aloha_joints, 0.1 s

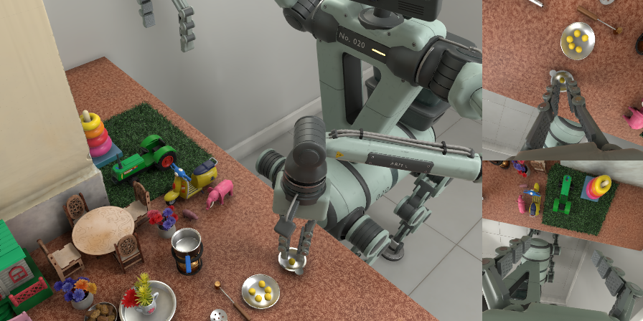R joints 149 27 -127 78 -41 99 -143, 528 -173 280, 0 0 -100, 0 -100 0, 116. L joints 105 48 -94 97 98 -95 86, 566 223 42, 3 2 -100, 61 -80 0, 14. Torso joints 191. Camera 936 502 691, -48 -54 -69, -75 66 0
[1.829, 0.832, -1.649, 1.686, 1.717, -1.656, 1.502, 0.12, 2.594, 0.479, -2.218, 1.355, -0.723, 1.733, -2.497, 1.00, 0.191]

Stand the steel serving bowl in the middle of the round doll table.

[1.852, 0.835, -1.666, 1.785, 1.621, -1.646, 1.587, 0.12, 2.594, 0.479, -2.218, 1.355, -0.723, 1.733, -2.496, 1.00, 0.191]
